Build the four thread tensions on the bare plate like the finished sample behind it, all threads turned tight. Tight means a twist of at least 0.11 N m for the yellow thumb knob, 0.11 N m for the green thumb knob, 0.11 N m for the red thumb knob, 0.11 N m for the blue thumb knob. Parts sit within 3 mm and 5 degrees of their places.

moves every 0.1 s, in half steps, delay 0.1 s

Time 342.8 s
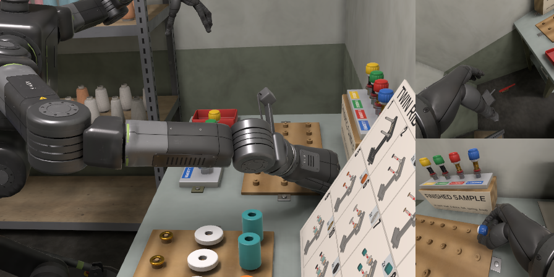C523 R547615481512571570599500483012t515528624i516565625m506543573r490540564l479539558e441570442 L484572640500600500401500488096t515512623i521394624m504394625r487393622l472396602e419560695

R498488501m500500497r500500497
R497482503488500501500m500500497r500500497l501501498
R498482507466498506500m500500497r500500497l500500498
R499482511446498509500
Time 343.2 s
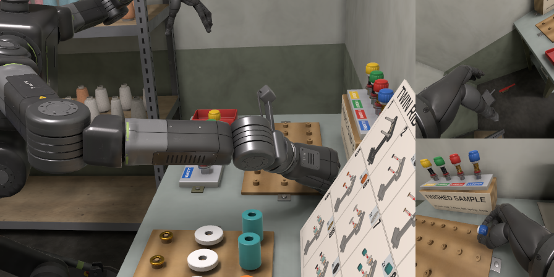C523 R547613481512572568599500483012t515528624i516565625m506543569r490540561l479539555e440569442 L484572640500600500401500488096t515512623i521394624m504394625r487393622l472396602e419560695

R501484512434498511500m500500497r500501497l500500498
R501488512428500511500
R501490510426500511500m500500497l500501498
R501492510424500512500e550460542
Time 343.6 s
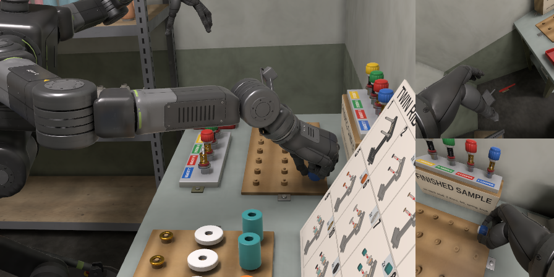C523 R547612481505593535599500484012t515528624i516565625m507543566r490540558l479540553e445560444 L484572640500600500401500488096t515512623i521394624m504394625r487393622l472396602e419560695

R501494512424498512500m500501498r500501499l500501499e557460552
R501494512424498512500
R500496513426498511500
R498498513424498512500i501491498m500501499r499501499l500501499
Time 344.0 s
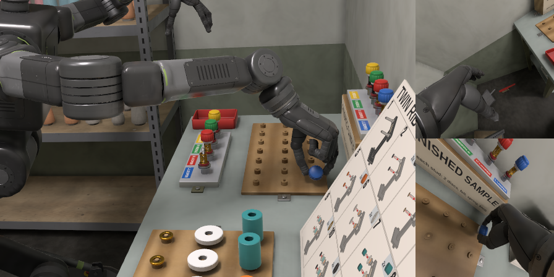C523 R547611481498599487599500485012t515528624i516565625m507544563r490541557l478541552e455553453 L484572640500600500401500488096t515512623i521394624m504394625r487393622l472396602e419560695

R498500513426498511500
R498500513434498511500
R496502514452500508500
R493504510472500504500
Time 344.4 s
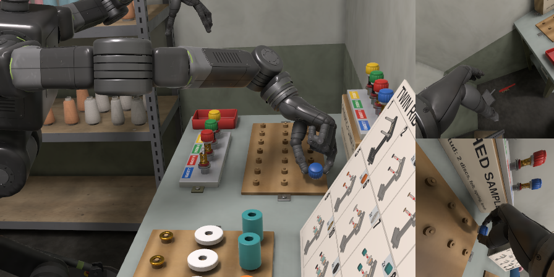C523 R547611482492581443599500486012t515528624i515565625m507545562r490542556l478542551e465550467 L484573640500600500401500488096t515512623i521394624m504394625r487393622l472396602e419560695

R493506506488500501500
R496504501
hold
hold
